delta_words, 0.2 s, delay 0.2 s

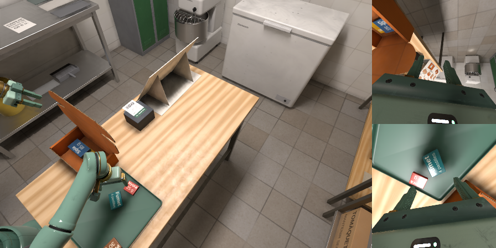R -299 820 283, -1 100 0, -98 -1 -18, 94. L -691 706 643, 57 78 25, -40 0 92, 50. Base. Camera 911, 0 81 59, 100 0 0

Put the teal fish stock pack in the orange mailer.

R right 1 down 8 near 8 cw 18 L right 0 B500500500
